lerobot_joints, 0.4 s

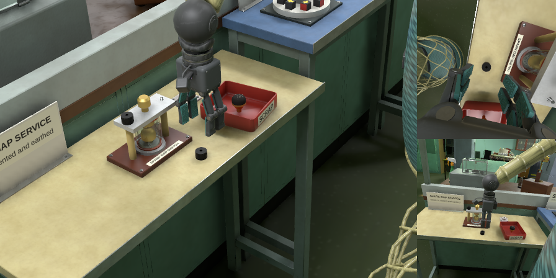R joints 116 14 52 114 104 53 13, 601 73 92, 1 1 -100, 96 -28 1, 64. Torso joints 678. Base. Camera 11 1174 918, 38 -72 -58, -90 -43 -6
{"j1.pos": 115.9, "j2.pos": 13.7, "j3.pos": 52.5, "j4.pos": 113.6, "j5.pos": 104.0, "j6.pos": 52.8, "j7.pos": 13.0, "grip.pos": 57, "t1.pos": 678.0, "forward.pos": 0.0, "left.pos": 0.0, "turn_left.pos": 0.0}

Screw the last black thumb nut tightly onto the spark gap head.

{"j1.pos": 113.0, "j2.pos": 12.6, "j3.pos": 50.2, "j4.pos": 113.3, "j5.pos": 99.9, "j6.pos": 50.2, "j7.pos": 12.9, "grip.pos": 57, "t1.pos": 678.1, "forward.pos": 0.2, "left.pos": 0.0, "turn_left.pos": 0.0}
